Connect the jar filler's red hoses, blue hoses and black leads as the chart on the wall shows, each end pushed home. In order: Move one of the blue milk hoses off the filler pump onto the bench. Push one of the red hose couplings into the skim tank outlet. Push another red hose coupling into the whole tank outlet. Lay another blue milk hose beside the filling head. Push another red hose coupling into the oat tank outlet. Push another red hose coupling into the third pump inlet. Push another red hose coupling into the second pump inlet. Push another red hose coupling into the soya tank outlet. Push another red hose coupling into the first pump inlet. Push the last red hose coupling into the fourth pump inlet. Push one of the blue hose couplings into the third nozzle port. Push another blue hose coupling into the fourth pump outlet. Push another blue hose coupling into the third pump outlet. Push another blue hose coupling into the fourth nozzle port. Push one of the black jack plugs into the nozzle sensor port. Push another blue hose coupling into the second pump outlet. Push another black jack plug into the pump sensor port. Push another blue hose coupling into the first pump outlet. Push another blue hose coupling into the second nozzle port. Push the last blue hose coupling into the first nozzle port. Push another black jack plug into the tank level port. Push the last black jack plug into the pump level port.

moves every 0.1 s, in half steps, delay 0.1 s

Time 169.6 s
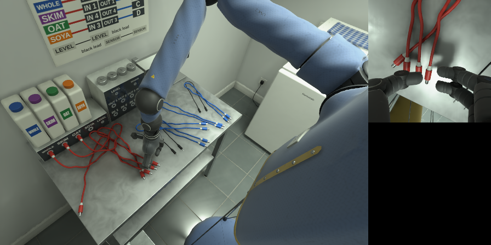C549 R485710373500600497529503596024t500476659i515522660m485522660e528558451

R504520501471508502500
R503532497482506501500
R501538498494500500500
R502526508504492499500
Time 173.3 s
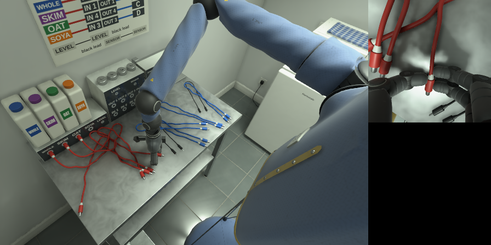C549 R489721383506600500501500600008t500485656i515514659m485516660e531571456

R498454499500506485500
R495452510499528484500
R490460522497550484500
R488466531496564487500
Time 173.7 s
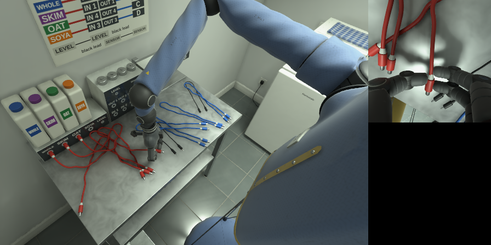C549 R488713384515599497515500599008t500485656i515514659m485516660e531568456

R489472533497570489500e543510537
R491476532495570491500
R489474533494572494500
R491474532494570494500
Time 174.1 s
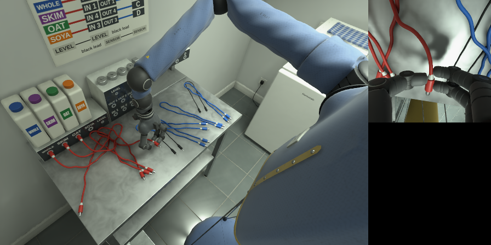C549 R486707391518597484563501577008t500485656i515514659m485516660e541569464

R491476532492570494500
R491478532493570496500
R493482531493570498500e578524545
R493486531496570499500
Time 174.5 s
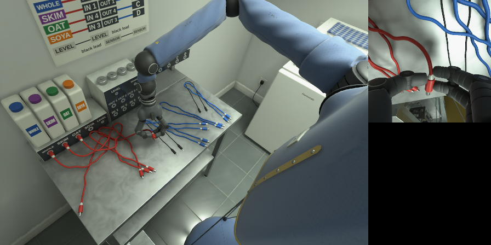C549 R484703399510595472594500533007t500485656i515514659m485516660e557575475

R493488531496570499500
R493494531498572501500
R491496534500572500500
R493498531502570499500e556524521
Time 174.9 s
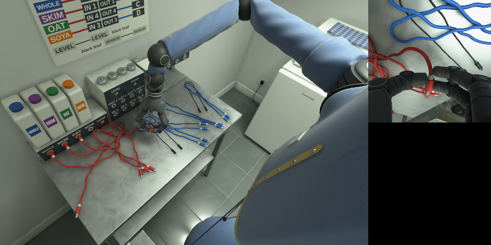C549 R482701406494595469598500479007t500485656i515514659m485516660e574581483

R491500532504570499500e542518514
R491502532504570499500e537516512
R491504532504572499500e528516508
R491504532504572499500e516518504
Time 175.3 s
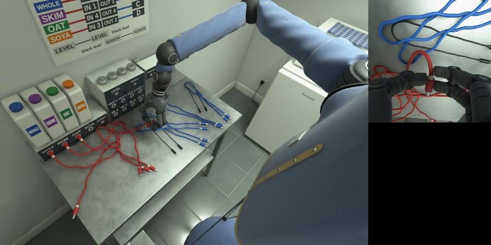C549 R479702415480596478573499432007t500485656i515514659m485516660e583585487

R490502530503572497500e502514499
R490502530501572496500e498512499
R490506530501572496500e488512495
R489504533503572495500e479506494
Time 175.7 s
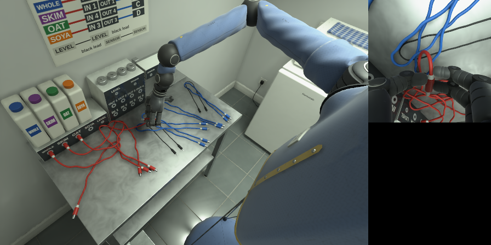C549 R477703422475596492526499404007t500485656i515514659m485516660e584587487

R488502531503570495500t500509496i500492497m500490496
R486502531501570496500
R487504533501570496500
R484508536498570494500e462508484
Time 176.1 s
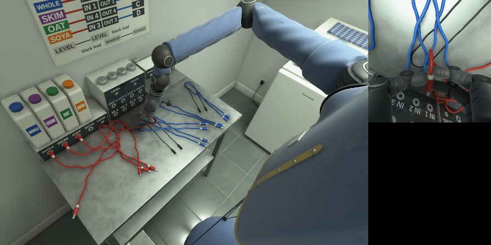C549 R474705430478597505473499404007t500485657i515514659m485516660e579589485

R479512540498564494500e459506483
R469520541498542492500
R462526541495520491500t500511494i500492496m500490495
R464526534495508491500
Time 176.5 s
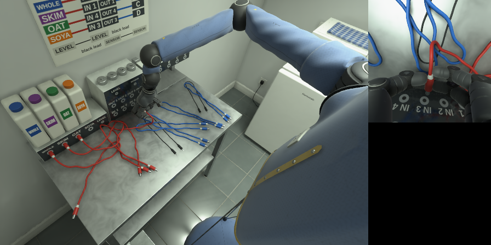C549 R469709440486598510438499422007t500485658i515513659m485516660e571591482

R471522528496502495500
R483510513499500498500
R495500504
hold
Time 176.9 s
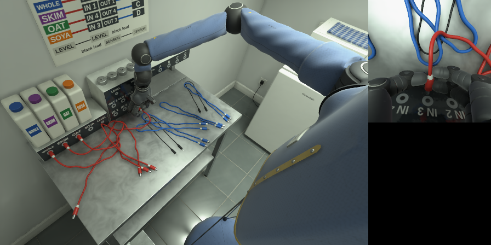C549 R463713445490599508436500423007t500484658i515513658m485515660e566594479

hold
R487498504503502503500
R474498512506504506500
R477500513
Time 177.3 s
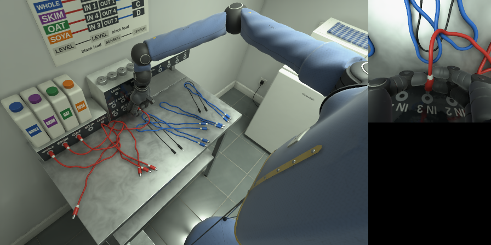C549 R461713446489599509435500424007t500484658i515513658m485515660e566594479

R486502508
R491500505
R494496502
hold
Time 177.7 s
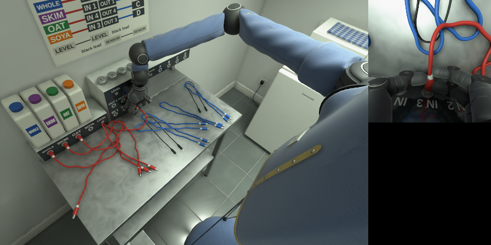C549 R458714449488599511435500424007t500484658i515513658m485515659e564594478

R498498499
hold
hold
R494498502t500513492i500492496m500489495
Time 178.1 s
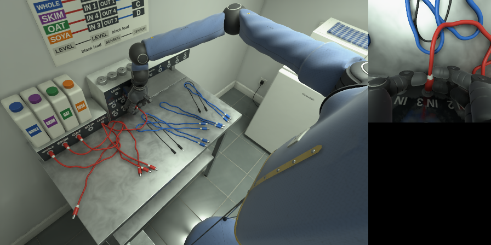C549 R458714449488599511435500424007t500484658i515513658m485515659e564594478

R488498508t500514492i500491496
R486498510m500488495
R485498511
hold
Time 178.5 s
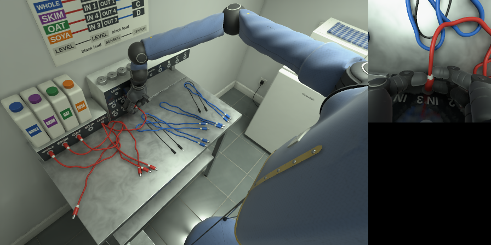C549 R457714451487599511435500424007t500485658i515513658m485515659e563595478

hold
hold
hold
hold
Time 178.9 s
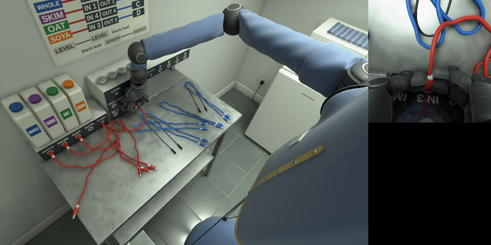C549 R456714451487599511435500424007t500485658i515513658m485515659e563595477

R496498501m500489495e498496499
R499498498t500509495i500495498m500493497e500496500
R501500496t500499498i500503500m500501499
Rt500493500i500509502m500506501
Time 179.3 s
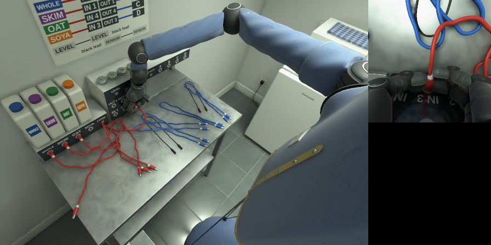C549 R457714451487599511435500424007t500484658i515513658m485515659e563594478

R499498498t500492500i500510502m500507501
Rt500493502m500508502
Rt500496501i500503501m500504501
R503492495t500499500m500501500
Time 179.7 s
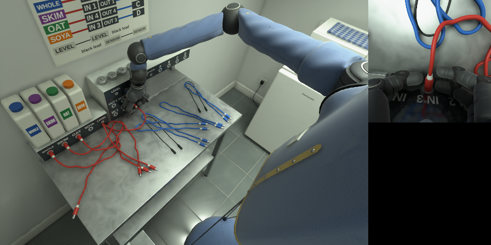C549 R456714451487599511435500424024t500476659i515522660m485522660e563594478

R510478491t500501500
R516460483t500501500
R528450460500494500500
R537452436500486500500
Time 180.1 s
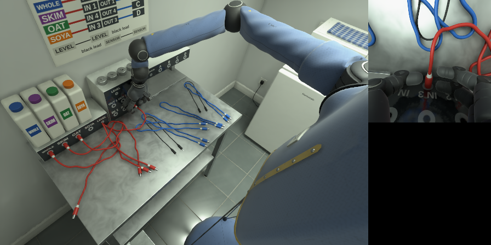C549 R459708448487599511435500424024t500476659i515522660m485523660e565592479

R521460410499468498500e488480495
R495466393498450494500e459478481
R479468381498440494500e441478470
R476470380498436494500
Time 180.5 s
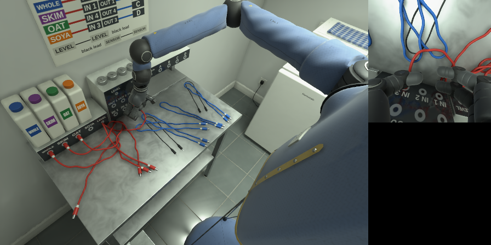C549 R461700428486599506460500408024t500476659i515522660m485522660e562586478

R477466382498436494500
R479468381500436494500
R477470382500436494500
R472474379500438494500
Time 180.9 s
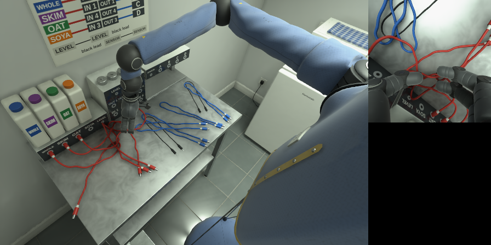C549 R456694402489599500508501400024t500476659i515522660m485522660e548582470

R465478379501438496500
R460482382501440496500
R456486382503440495500e408430409
R451492387503444497500e408426396
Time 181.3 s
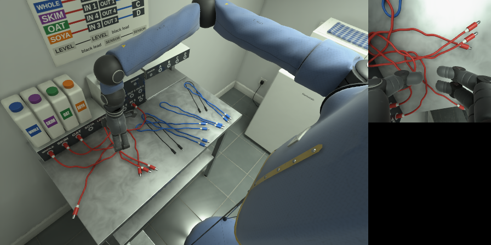C549 R448690376494600496553500415024t500476659i515522660m485522660e530578455

R445496389503444497500
R444510392501444498500
R442522392502444499500
R445534395504448499500
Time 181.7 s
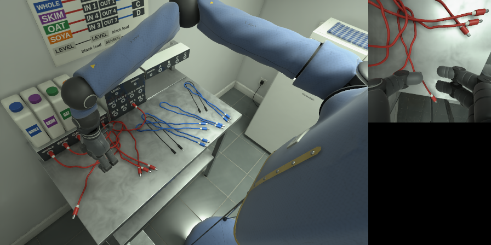C549 R435691352498600496584499445024t500476659i515522661m485522660e510568431

R448546399504450501500
R451556402504452501500e445524381
R457554415502458501500
R463548426503464503500e467544412
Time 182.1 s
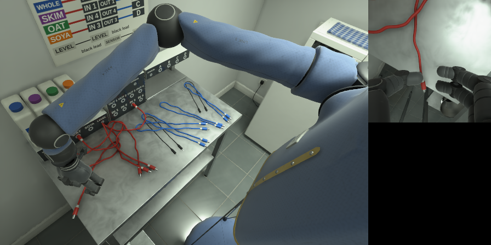C549 R424702330501600499598499481024t500476659i515522661m485522660e496572405

R474538447503474503500
R483526463501482502500
R492512481501490502500
hold
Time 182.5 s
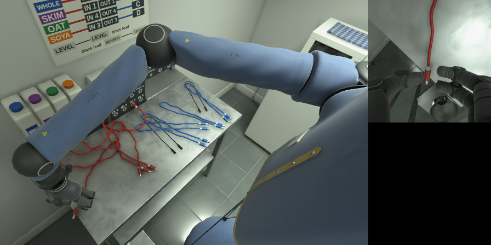C549 R418710319501600500600499500024t500476659i515522661m485522660e491579388

hold
hold
hold
hold
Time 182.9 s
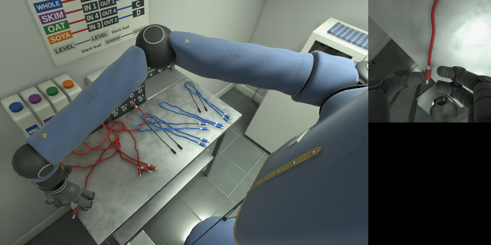C549 R418710319500600500600500500024t500476659i515522661m485522660e490579387

R502498501
hold
hold
hold
R499518498492500500500
